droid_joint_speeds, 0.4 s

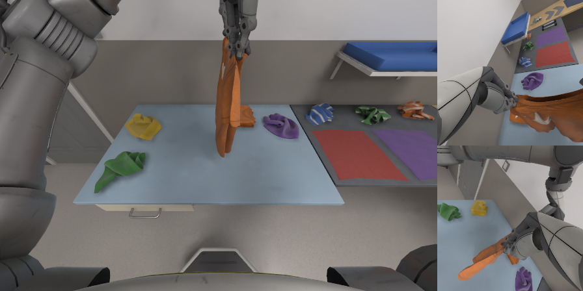R joints 122 64 -79 103 -75 71 -140, 503 -44 1239, 1 0 -100, 86 51 1, 0, tips 18 45 134, 26 55 136, 6 53 136, -11 51 132. L joints 101 36 -49 81 93 -83 15, 677 -37 1240, -1 0 -100, -57 82 1, 0, tips 18 -47 134, 26 -52 135, 6 -53 136, -11 -51 132. Torso joints 644. Base. Head 0 48. Camera 135 -1 1340, 67 0 -75, 0 -100 0

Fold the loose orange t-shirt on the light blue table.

[0.00, 0.00, 0.00, 0.00, 0.00, 0.00, 0.00, 1.00, 0.000, 0.000, 0.000, 0.000, 0.000, 0.000, 0.000, 0.000, 0.000, 0.000, 0.000, 0.000, 0.00, 0.00, 0.00, 0.00, 0.00, 0.00, 0.00, 1.00, 0.000, 0.000, 0.000, 0.000, 0.000, 0.000, 0.000, 0.000, 0.000, 0.000, 0.000, 0.000, 0.000, 0.000, 0.000, 0.000, 0.00, 0.00]
